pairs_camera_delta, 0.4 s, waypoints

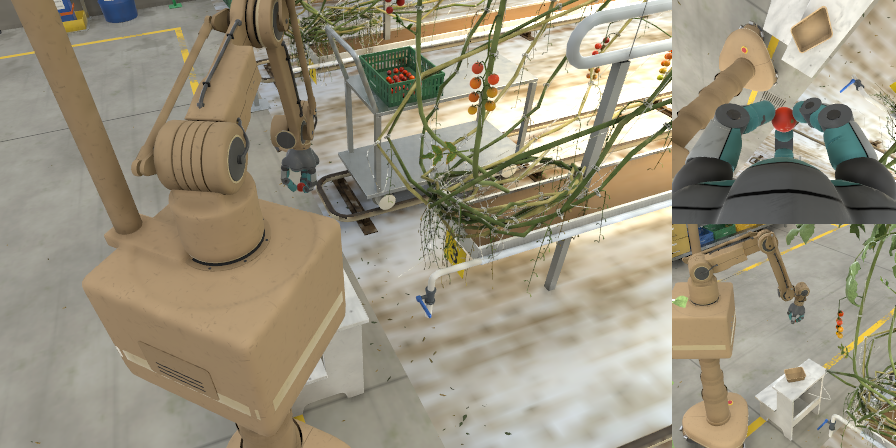R -104 -116 1486, -2 87 50, 96 -13 25, 23, tips 0 -22 119, 19 11 118, -19 11 118. Camera 1874, -6 -76 -65

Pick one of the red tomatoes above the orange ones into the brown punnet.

position x=+6 y=+77 z=+66 grip=-14 thumb thumb_x=+0 thumb_y=+5 thumb_z=-3 index index_x=-6 index_y=-3 index_z=-4 middle middle_x=+5 middle_y=-5 middle_z=-3
